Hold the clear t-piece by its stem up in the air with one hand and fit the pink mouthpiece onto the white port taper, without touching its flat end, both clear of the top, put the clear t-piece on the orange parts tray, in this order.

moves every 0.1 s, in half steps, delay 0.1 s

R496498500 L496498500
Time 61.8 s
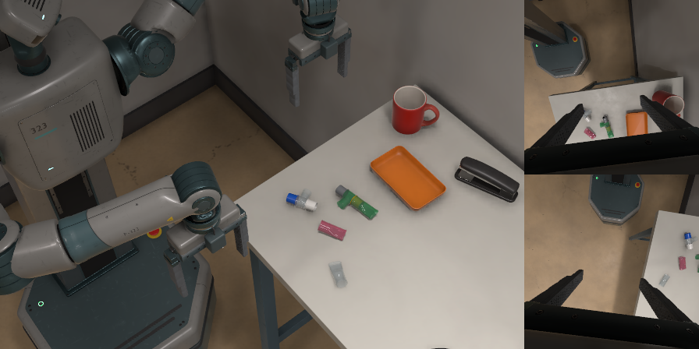C553 R452850458500600500580500560128e370796437 L508855578500600500580500560128e479782658

R500500502502500496500 L496500498498504500500
R506502501503502492500 L493506495494512499500
R519506504508504481500 L489518489486528500500
R533510506513506470500 L484530482478546499500
R548516511517508458500 L479542474471564497500
R558520513522508449500 L474550467469578495500
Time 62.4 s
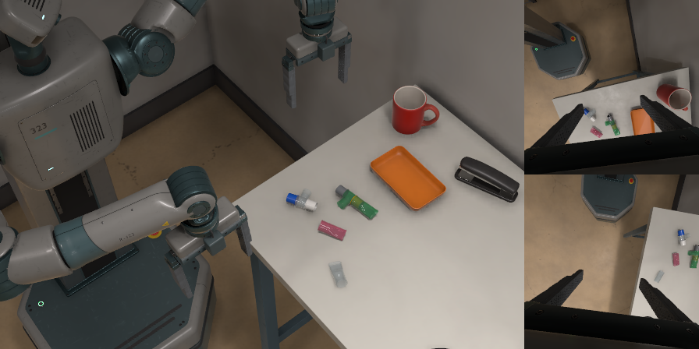C553 R455851458508600503580491559128e368798434 L507858577500600493587504549128e480788662

R564520515526510443500 L472556463471586493500
R568518512527510440500 L471558461475590493500
R568516512529510440500e449592458 L471558459479592490500
R568516512529510440460 L473556457483592490460
R566514513531508440460 L475552455486590487460
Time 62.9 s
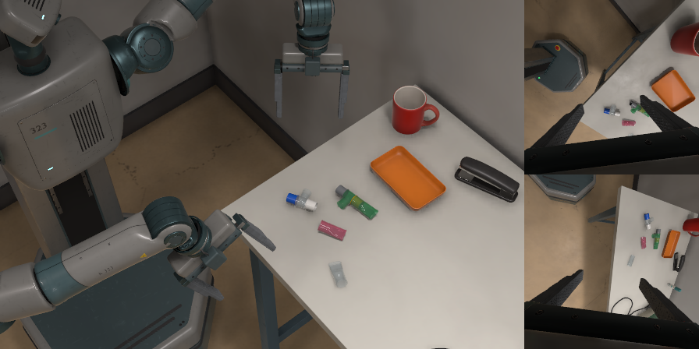C553 R470856461549585520571448547127e356817423 L501871568493596475598503483128e484807667

R564512513531508440460 L476548450490590487460
R564510513531508440460 L476542446492590487460
R562510511532506442460 L473540445496590486470
R562510511534506442482 L473536445498590484500
R560510511534504442500e490646517 L472534445500590484500
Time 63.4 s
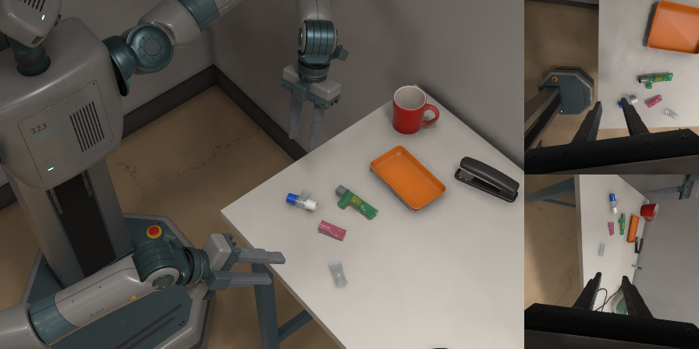C553 R484859464579552532545415528038e350843420 L496881557484596477567493426045e498826656

R555510510534504442500e499644528 L472530445502590482500
R551506508532504444500 L471528443504590481500
R543506507529504450500 L472528445505590477500
R535504504523504459500 L472530445509592475500e542586360
R522504501515502472500 L474528451511586473500e536542373
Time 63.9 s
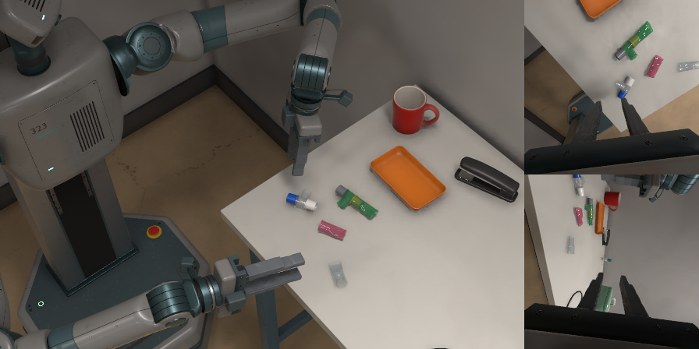C553 R494860466591514538512401507038e350866425 L492887547485598487513489401045e508847636

R510500501508502485500 L477524454511576475500e530512392
L482516466508558479500e521494421
L487510477506540485500e514492446
L493504489503522490500
hold
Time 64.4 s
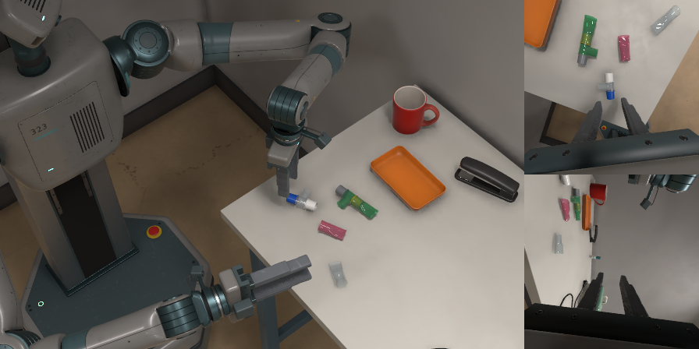C553 R498861466593501537501400500038e352878431 L488893538498600499462499408045e514851615

hold
L498498500500500500500
hold
hold
L496498500
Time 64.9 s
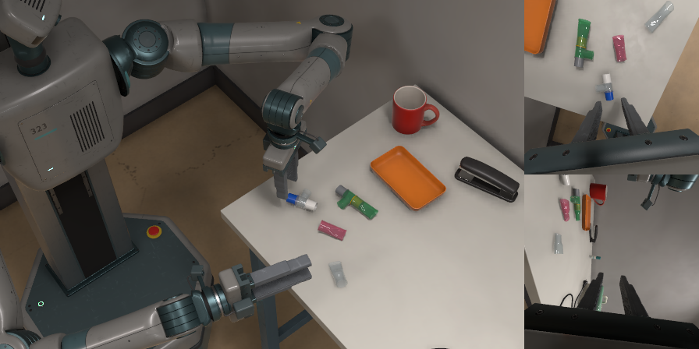C553 R498861466593501537501400500038e352878431 L488893537500600500458500409045e515851613

hold
R494496503
hold
hold
R494496503
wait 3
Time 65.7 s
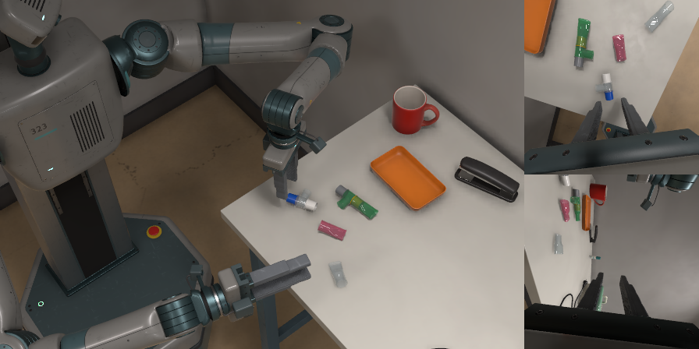C553 R497861466593501537501400500038e352877431 L488893537500600500458500409045e515851613

L500504502
L502514504e499492512
L505530507500502500500e496492521
L505544507e497494525
L501556506
L500558502
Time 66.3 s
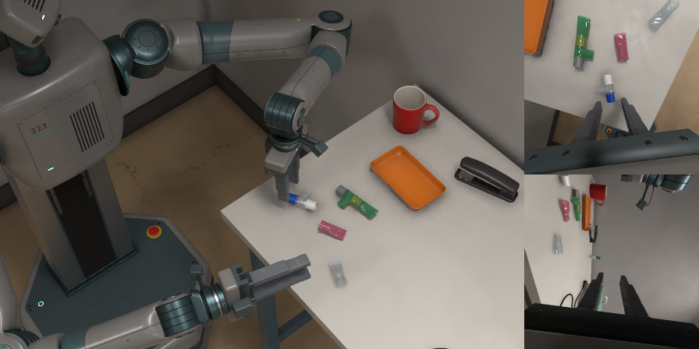C553 R497861466593501537501400500038e352877431 L488897538500600500457500410045e514850616

R498496500 L498546500
L498532500
L498516500
hold
hold
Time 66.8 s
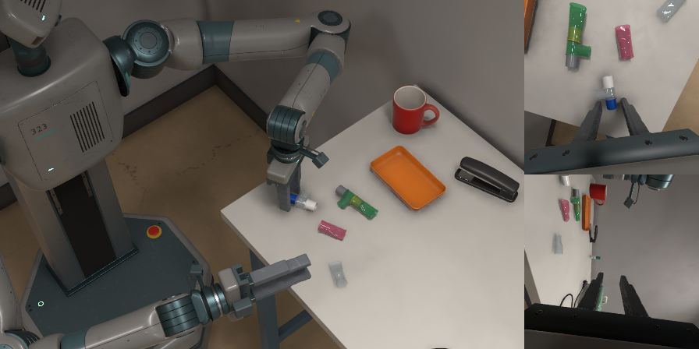C553 R497861466593501537501400500038e352877431 L489907538500600500457500410045e513852618

L496498500500500500460
L496498500500500500460
L496498500500500500463
hold
hold
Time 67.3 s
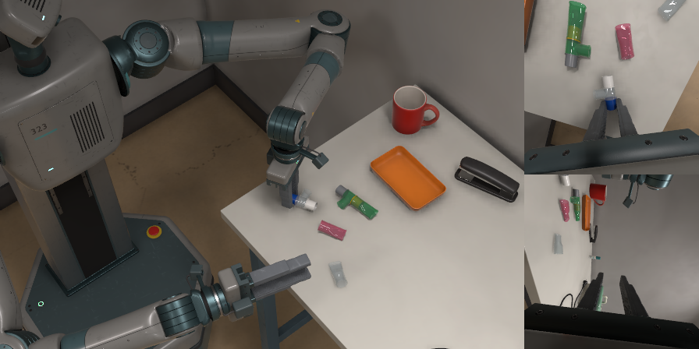C553 R497861466593501537501400500038e352877431 L489907538500600500457500410022e513852619

hold
hold
L498496500
L496494500
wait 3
L496486500
L498472500
L500444496500494500500
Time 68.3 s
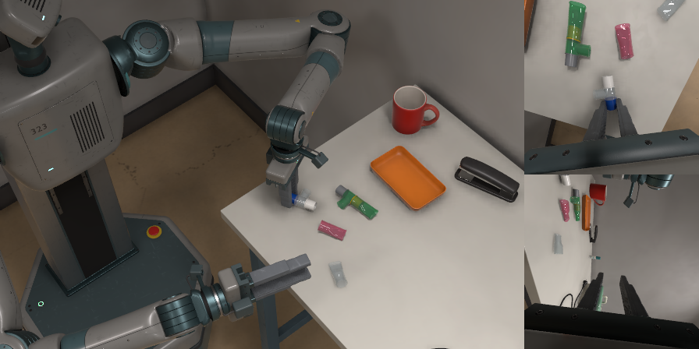C553 R497861466593501537501400500038e352877431 L488906538500600500457500410022e513852618

L501418488500488500500
L506392467500470500500
L512376448500452500500
L521366423500430500500
L525364406500414502500e516448377
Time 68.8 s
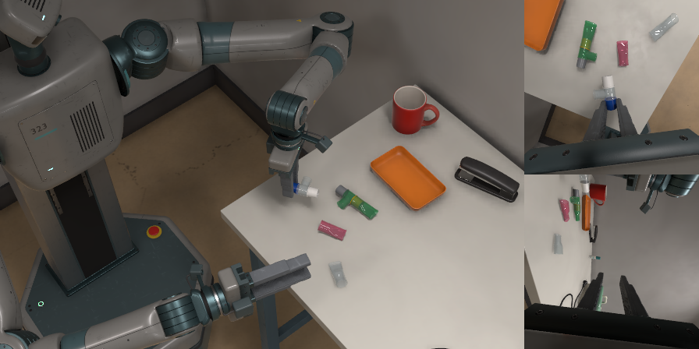C553 R497861466593501537501400500038e352877431 L490890534500600499470499405022e516848611

L528376394500404502500e510420380
Re503502506 L530396392500400502500e505394401
L532426390500398500500e499386422
R496498502500500498500 L532454390500396500500e492386432
L534476389500396500500e486398433
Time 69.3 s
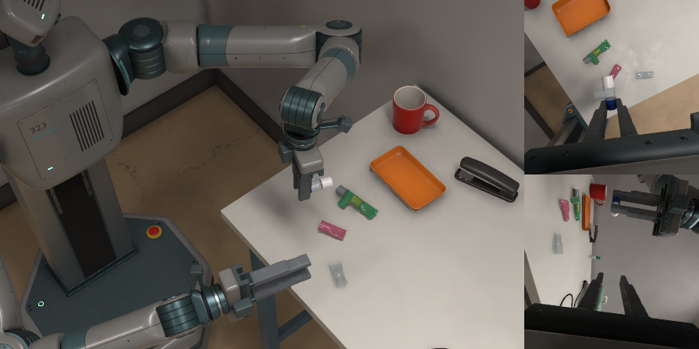C553 R497861466593501537501400500038e352877431 L496866513498600500536501407022e518831589

L536490389500396500500e483430425
L536496389500396500500e480456416
L536500389500396500500
L534500389500396500500
L534500389500398500500
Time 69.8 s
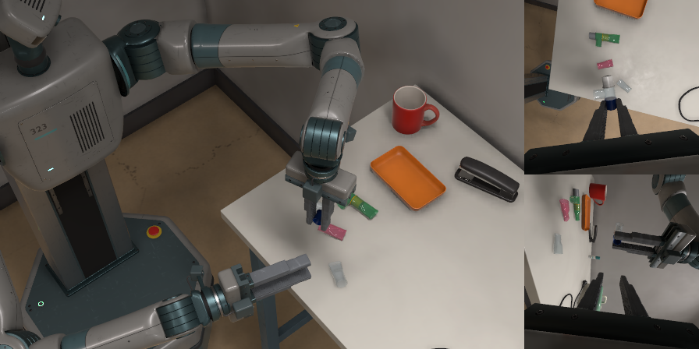C553 R497861466593500537500400500038e352878431 L504863490496600500590503456022e515816572

R496496500 L530500394500402500500
L529502400500410500500
R500498496 L523504419500426500500
R502498496 L517504440500444500500
L510504467500466500500
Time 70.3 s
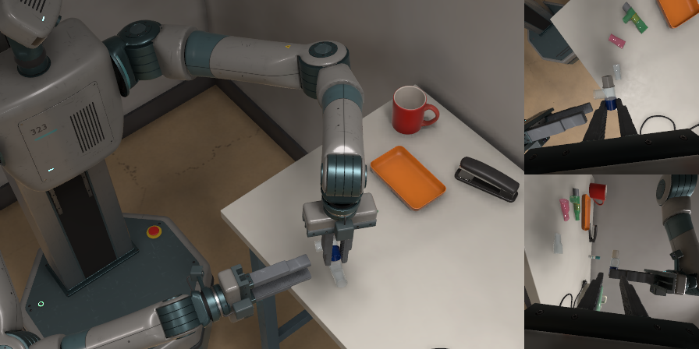C553 R498861466593500537500400500038e352878431 L511863467496600499596505527022e507814550

R500498500 L504502485
Le495496491
hold
R496498500502500500500
hold
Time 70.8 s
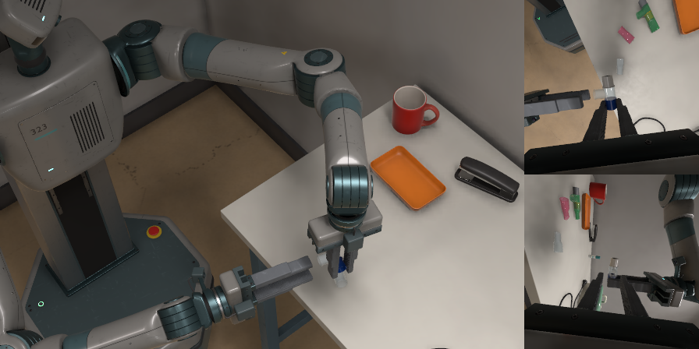C553 R498861465593500537500400500038e352879432 L513863464496600498593505537022e506813548

hold
hold
R503494506
R509492509498500502500
R522490514498502504500
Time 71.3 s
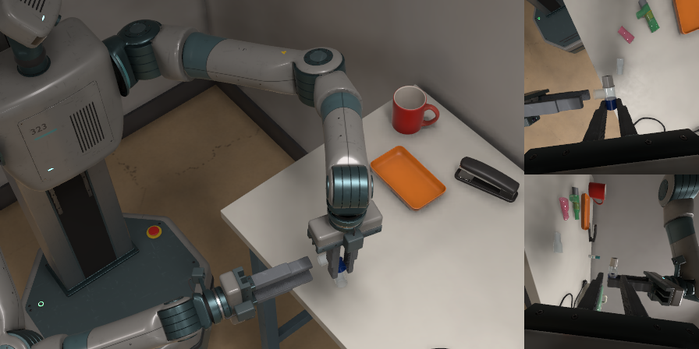C553 R498861465593500537500400499038e353879432 L513863464496600498593505537022e506813548

R532490518
R541494521
R540496519500500502500
R534498516
R521496512
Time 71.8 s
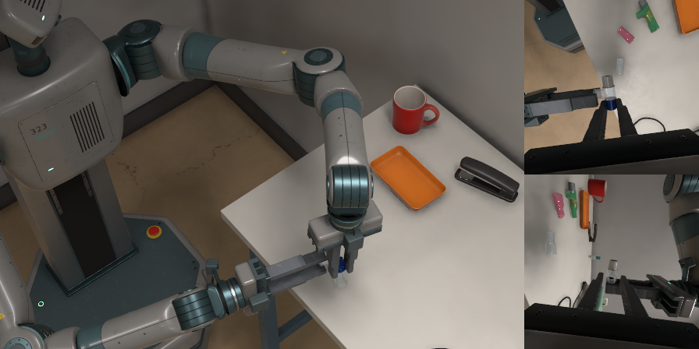C553 R506860469593502537502400500038e359875433 L513863464496600498593505537022e506813548

R511498509
hold
hold
R496496500500500500462
hold
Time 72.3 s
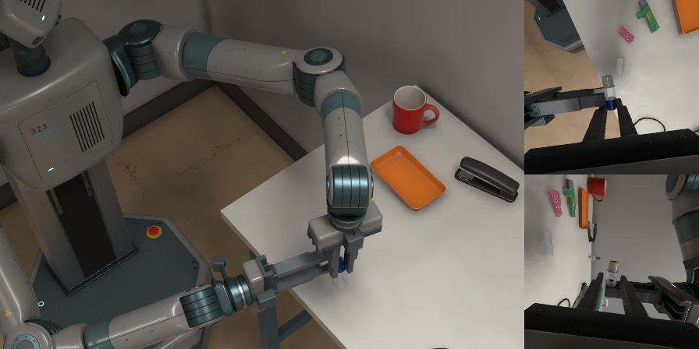C553 R509860470593502537502400500037e363875435 L513863464496600498593505537022e506813548

hold
hold
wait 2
L496498500500500498523
hold
R496498502
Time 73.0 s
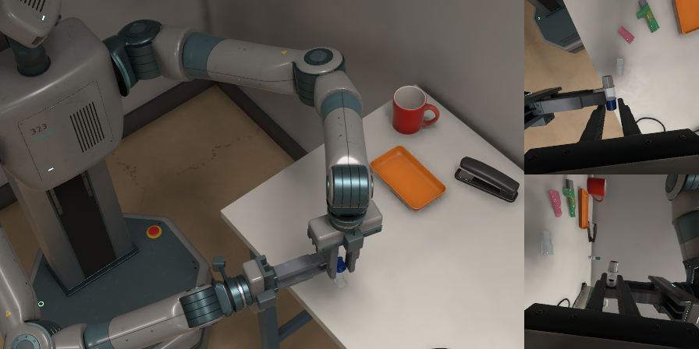C553 R509860470593502537502400500022e363875435 L513863464496600498593504537043e506813548

hold
L498494498
L499486494
L503472488
L504452479
L505434487500494500500
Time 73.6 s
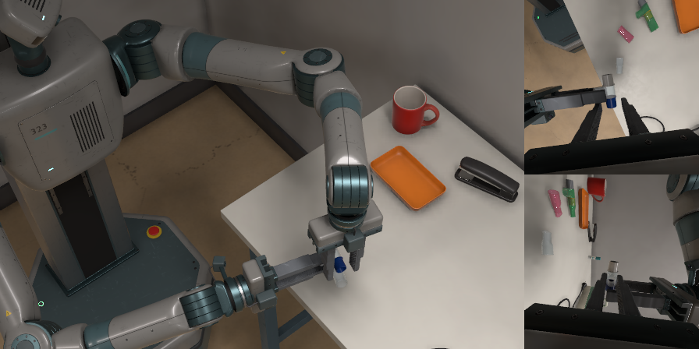C553 R509860470593502537502400500022e363875435 L513862463496600498593504537045e506812547

L501420508502488500500
R496496500492500497500 L495424547502476502500e503462526
R496496502479500490500 L490442588504464502500e522458572
R496496502452500481500 L486482624506452501500e541476614
R496498504420500469500 L485532649506446503500e554508639
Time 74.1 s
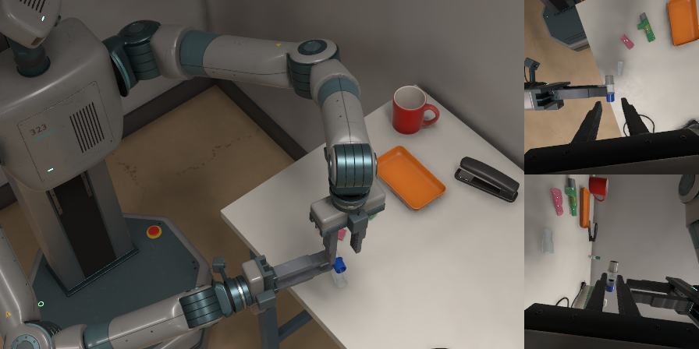C553 R508860469593502537501400504022e363875435 L513848467496600499588504548045e505805549

R498496502393500460500 L482590661508442503500e558546654
R498498500376498454500 L481640663508440503500e555574659
R498496500369498451500 L480674659508440503500e544592652
R496498500365498449500 L481688647508444503500e530592641
R496498502365498447500 L482670623506454503500
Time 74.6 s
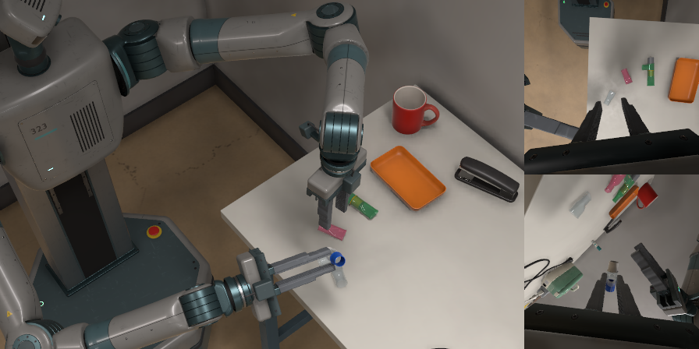C553 R509860470593502537472439574022e363877436 L510870501496600501558501581045e517816588

R496496502365498447500 L484630590504466504500
R496496500365496449500 L489580558504480504500
R496496500365498449500 L491540529
R496498498365498449500
R496498500365498447500
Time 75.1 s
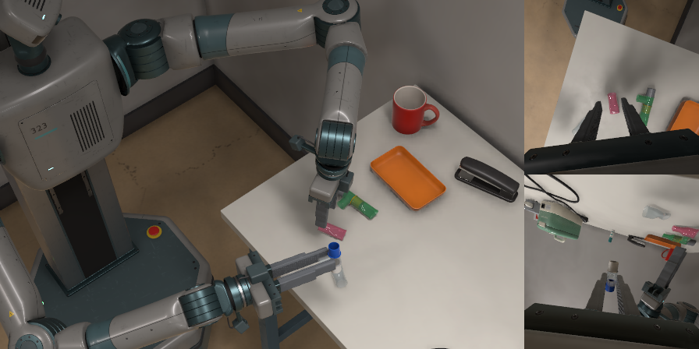C553 R508860470593502537464528589022e363879438 L508892517493600503541500591045e518824599

R496498500365498449500e504506504
R498498502369498451500
R498496502386498457500
R496496500413498466500
R496496500445498478500
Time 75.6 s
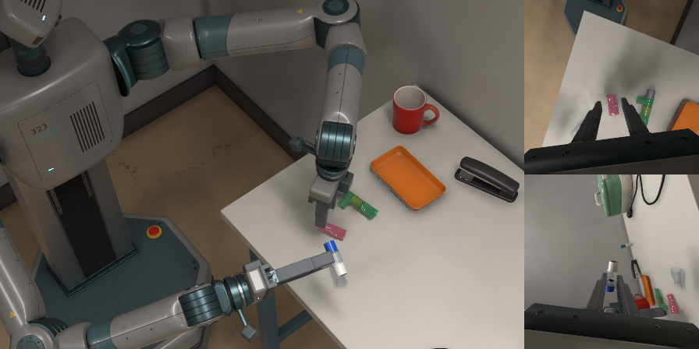C553 R509860470593502537488596525022e364881438 L508893517493600504541500591045e518825599

R496498500471500489500
R496496502487500495500
hold
hold
R496498500
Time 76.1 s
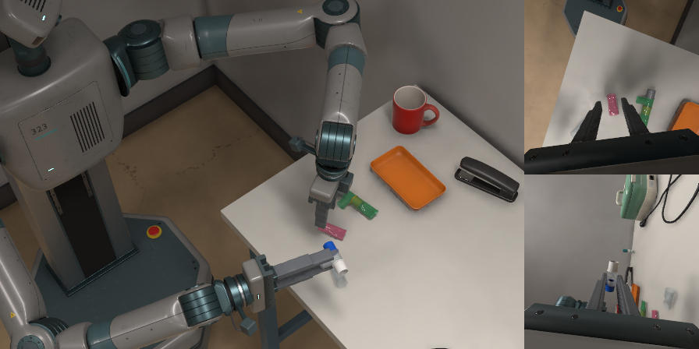C553 R508860470593502537498600500022e364881439 L508893517493600504541500591045e518825599

hold
hold
L498504502
L498512502
L498530502
L498544500
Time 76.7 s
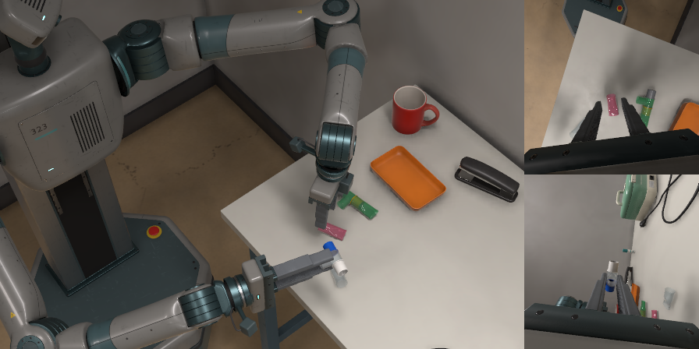C553 R508860470593502537498600500022e364881439 L508894517493600504541500591045e518825599

L498556500e502518496
L498556498498500500500
L498546500
L496532500
hold
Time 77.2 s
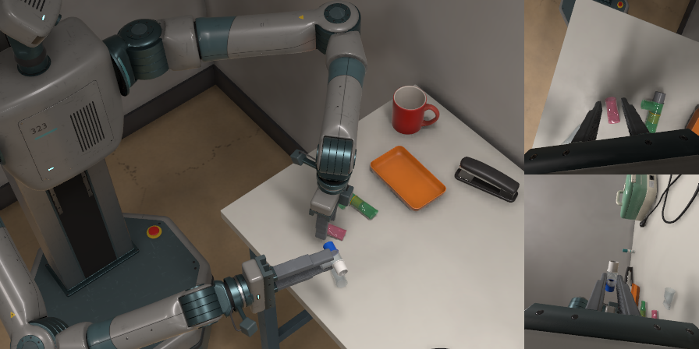C553 R508860470593502537498600500022e364881439 L508905517493600503541500591045e518829599

hold
hold
L498498500500500498460
L498498502500500498460
L498498502500500500460
L498498500500500500490
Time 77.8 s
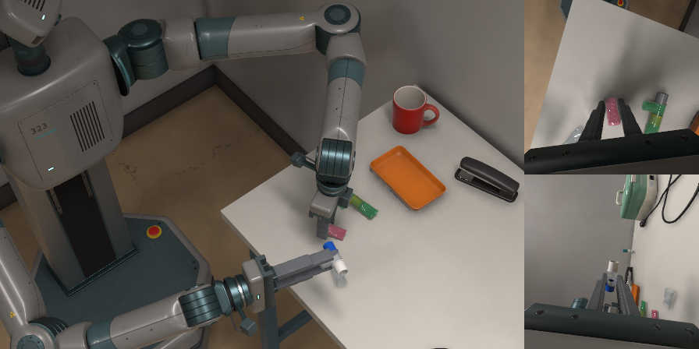C553 R508860470593502537498600500022e364881439 L508906517493600503541500591025e518830599

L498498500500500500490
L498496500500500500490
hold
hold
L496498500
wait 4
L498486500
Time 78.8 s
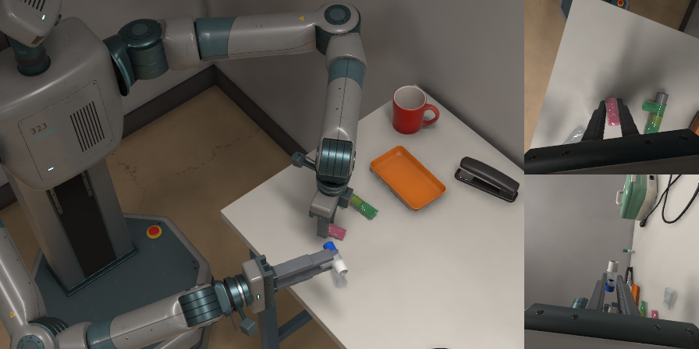C553 R508860470593502537498600500022e364881439 L508906517493600503541500591025e518830599

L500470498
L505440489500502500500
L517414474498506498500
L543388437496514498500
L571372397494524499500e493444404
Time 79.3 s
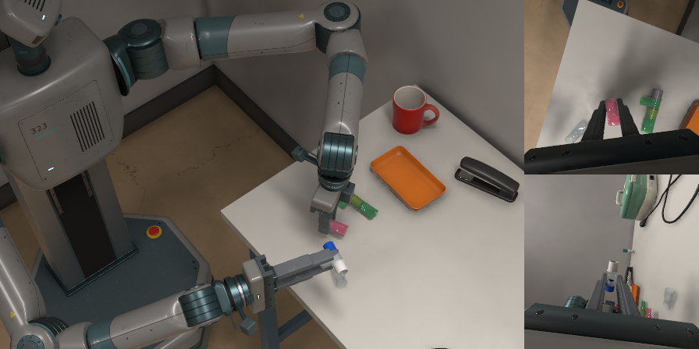C553 R508860470593502537498600500022e364881439 L509899515493600503542501591025e518827598

L585370365494532499500
L589376349492538497500
L578388340489542495500
L560402336487546493500
L532422339487550491500e440462326
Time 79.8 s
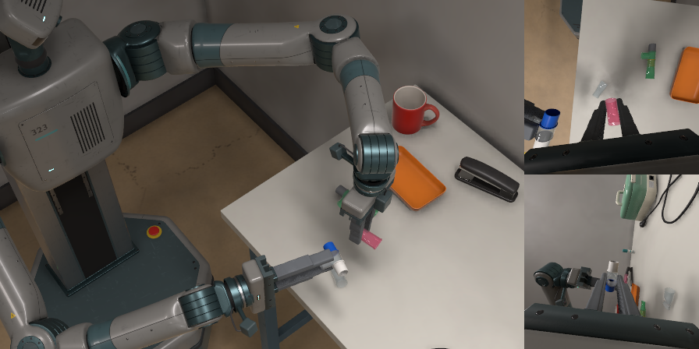C553 R509860470593502537498600500022e364881438 L528872486492600499564506577025e513815566

L502448347487552491500e433474341
L468472365487552489500e441484370
L439488388487550491500e453498407
L425496422489542491500e472500449
L425496458491532495500
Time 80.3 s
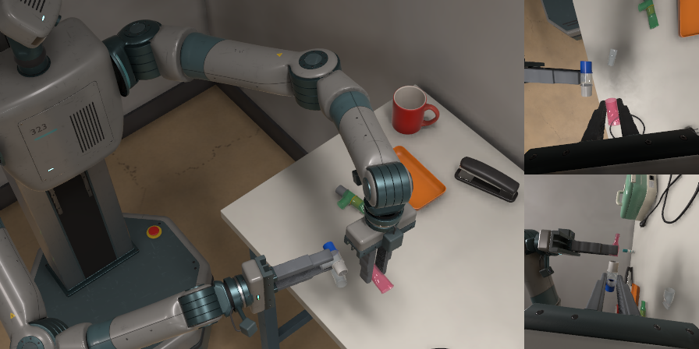C553 R508860470593502537498600500022e364881439 L525863457496600493587507548025e502811542

L441498491494520497500
L461498509
L480498514
L489498511500502500500
hold
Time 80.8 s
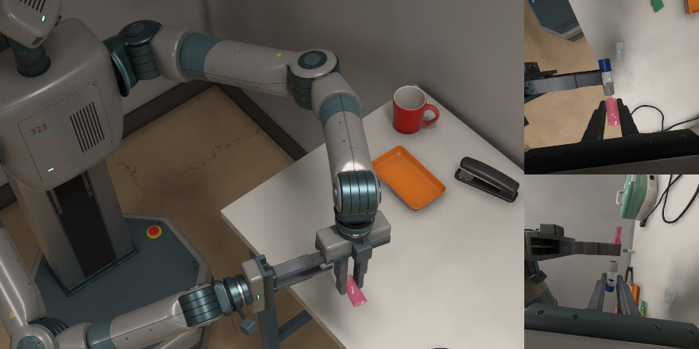C553 R508860470593502537498600500022e364881439 L516863455497599489592507537025e504811545

hold
hold
hold
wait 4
L497498506
L497500508502500502500
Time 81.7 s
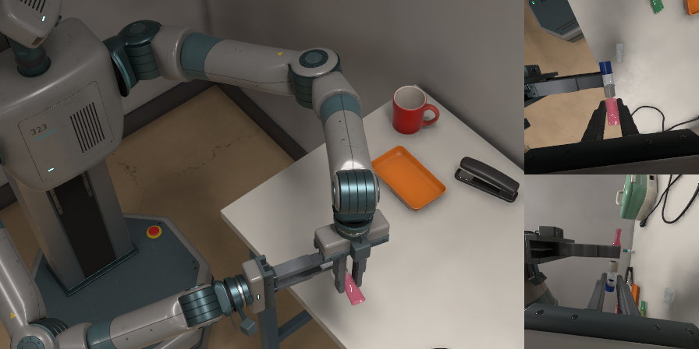C553 R508860470593502537498600500022e364881439 L516863455497599490593507537025e504811546

L495500511
L493500511
L493498509
L493496511
L493496511
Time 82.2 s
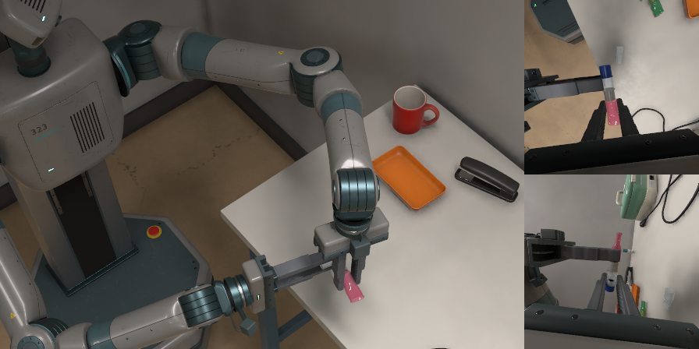C553 R508860470593502537498600500022e364881439 L515863457496599491593507537025e505811547

L493496511
hold
hold
hold
hold
L496498502503498492500
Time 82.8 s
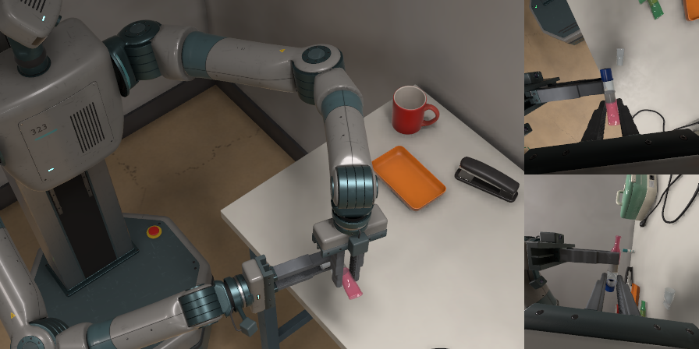C553 R508860470593502537498600500022e364881439 L515863459496599491593507537025e506811548

L494498503506498483500
L493498505509498477500
L493498507509500475500
L493496509509500475500
L493498513509500475500
